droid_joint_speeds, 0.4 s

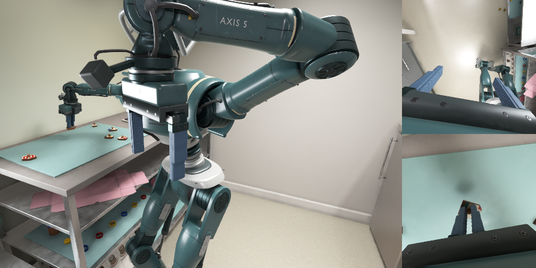R joints 111 114 -106 83 -104 82 28, 221 -724 952, 10 -17 -98, -85 -53 0, 11. L joints 9 120 11 115 126 -95 27, 318 375 1180, 0 0 -100, 0 -100 0, 110. Torso joints 415. Base. Camera 486 673 1335, -63 -71 -32, -75 66 3

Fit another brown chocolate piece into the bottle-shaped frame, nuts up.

[-0.11, 0.22, 0.15, 0.01, -0.10, 0.07, 0.50, 0.92, 0.00, 0.00, 0.00, 0.00, 0.00, 0.00, 0.00, 0.00, -0.002, 0.000, 0.000, 0.000]
